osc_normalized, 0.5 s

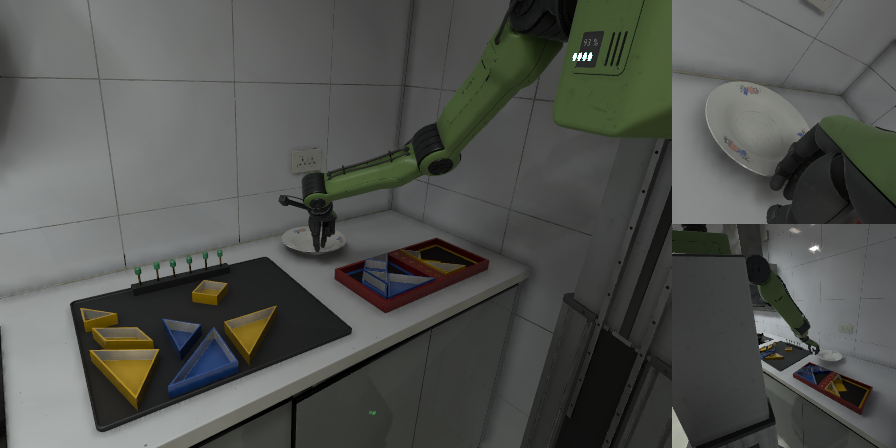R 324 -593 78, -2 -4 -100, -43 -90 5, 13, tips 15 33 124, 24 61 126, 6 61 125, -10 40 66. Base. Camera 552 434 550, -24 -90 -36, -97 24 6

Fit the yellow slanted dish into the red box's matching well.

[0.004, 0.002, 0.000, 0.000, 0.000, 0.000, 0.72, 0.000, 0.000, 0.000, 0.000, 0.000, 0.000, 0.000, 0.000, 0.000, 0.000, 0.000, 0.000, 0.052, 0.007, 0.480]
